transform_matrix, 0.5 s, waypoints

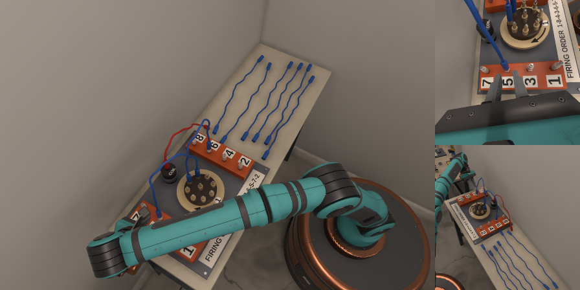R 851 266 121, -14 -62 -77, -98 20 1, 24. Camera 625 523 1014, 8 -53 -84, -98 -17 2
matrix: -0.152 -0.979 -0.137 0.851 -0.756 0.204 -0.622 0.266 0.637 0.009 -0.771 0.121; gripper: 0.024

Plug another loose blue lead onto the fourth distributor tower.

matrix: -0.133 -0.990 -0.036 0.718 -0.966 0.138 -0.218 0.158 0.221 0.006 -0.975 0.128
